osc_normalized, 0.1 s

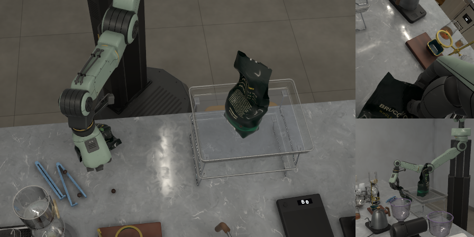R 376 -617 182, -33 16 -93, 84 -40 -37, 0, tips 19 48 147, 27 66 150, 5 64 150, -16 60 145. Camera 937 -1002 1483, -30 42 -86, 78 62 4

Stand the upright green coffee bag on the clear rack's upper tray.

[0.032, -0.018, -0.028, -0.006, -0.012, -0.015, 1.00, 0.000, 0.000, 0.000, 0.000, 0.000, 0.000, 0.000, 0.000, 0.000, 0.000, 0.000, 0.000]
